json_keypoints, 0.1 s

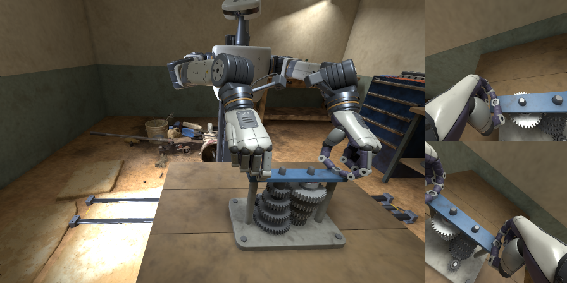R 801 -92 154, 0 10 -100, 99 13 1, 5, tips 18 32 106, 18 60 108, 7 44 66, -10 41 58, -21 40 53. L 801 85 154, 11 -26 -96, -93 -37 0, 5, tips 18 -32 106, 18 -61 108, 7 -44 65, -9 -40 58, -21 -40 53. Base. Camera 1124 -206 386, -90 6 -43, 5 100 3
{"right": {"points": [801.4, -104.2, 273.7, 788.7, -94.0, 154.2, 813.4, -90.7, 154.4], "thumb": [18.0, 32.1, 106.3], "index": [18.0, 60.5, 107.8], "middle": [6.6, 43.7, 65.8], "ring": [-9.6, 40.7, 58.2], "little": [-21.3, 39.8, 52.9]}, "left": {"points": [788.1, 116.8, 269.5, 789.1, 80.7, 154.4, 812.4, 90.0, 154.4], "thumb": [18.4, -32.0, 106.3], "index": [18.0, -60.6, 108.1], "middle": [6.6, -43.6, 65.4], "ring": [-9.5, -39.9, 58.1], "little": [-21.1, -39.7, 52.7]}, "base": [0.0, 0.0, 0.000]}

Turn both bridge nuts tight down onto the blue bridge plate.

{"right": {"points": [792.6, -119.9, 268.8, 791.0, -87.7, 152.8, 810.3, -92.7, 152.8], "thumb": [17.9, 36.5, 103.7], "index": [19.3, 53.3, 104.5], "middle": [6.6, 43.7, 63.2], "ring": [-9.6, 41.4, 56.7], "little": [-21.1, 40.3, 51.8]}, "left": {"points": [800.5, 104.3, 272.6, 791.0, 86.5, 153.9, 811.0, 86.2, 154.0], "thumb": [18.3, -36.8, 103.9], "index": [19.1, -54.5, 105.2], "middle": [6.6, -44.6, 62.8], "ring": [-10.0, -40.5, 57.0], "little": [-21.0, -40.7, 51.9]}}
